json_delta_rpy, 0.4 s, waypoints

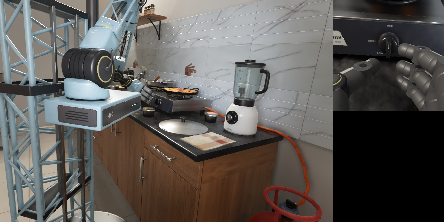R 72 656 913, 58 58 -58, 71 -71 0, 25, tips 0 -25 176, 30 23 178, 0 23 178, -30 23 178. Base. Camera 506 -667 1157, -22 95 -23, 97 24 7

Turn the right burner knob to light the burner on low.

{"arm": {"position": {"x": 20.9, "y": 20.4, "z": -19.5}, "rotation": {"roll": 0.0, "pitch": 0.1, "yaw": 0.0}, "grip": 0.15, "thumb": {"thumb_x": 0.0, "thumb_y": 1.1, "thumb_z": 0.7}, "index": {"index_x": 0.0, "index_y": -1.0, "index_z": 0.0}, "middle": {"middle_x": 0.0, "middle_y": -0.4, "middle_z": 0.0}, "ring": {"ring_x": 0.0, "ring_y": -2.0, "ring_z": 0.0}}, "base": {"forward": 0.1, "left": 0.0, "turn_left": 0.0}}
